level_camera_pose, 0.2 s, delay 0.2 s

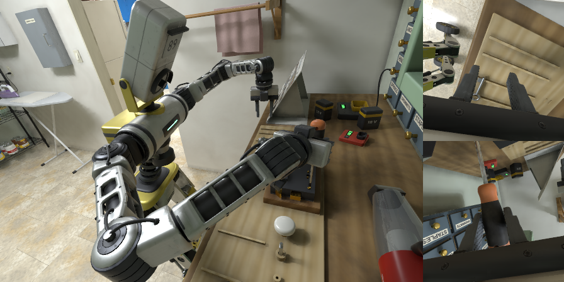R 214 308 452, 63 34 70, -74 1 67, 32. L 177 428 876, 0 100 0, 98 0 -22, 45. Base. Camera 539, -7 52 85, 99 14 0
R553577363563534570426501567032 L544607469500600500598500478045 B500500500

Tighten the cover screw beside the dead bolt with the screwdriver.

R554578363564532570426501567000
